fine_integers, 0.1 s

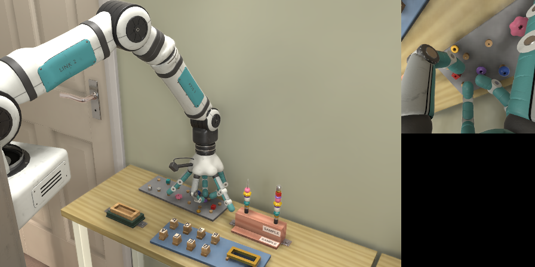R 546 -304 32, -16 -5 -99, 94 -31 -13, 24, tips 0 -21 133, 110 -36 132, 11 16 133, -12 15 133, -112 -36 130. Base. Camera -585 -613 832, 86 25 -44, 28 -96 0
54601,-30422,3201,-24952,-18104,2462,2358,0,-2080,13295,10976,-3558,13205,1149,1550,13296,-1159,1540,13276,-11174,-3634,13025,0,0,0

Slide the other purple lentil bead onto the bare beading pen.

54591,-30356,2270,-24865,-18212,2477,2323,0,-1964,13278,11342,-3650,12859,1124,1642,13231,-1122,1527,13242,-11294,-3641,12900,-16,17,-1
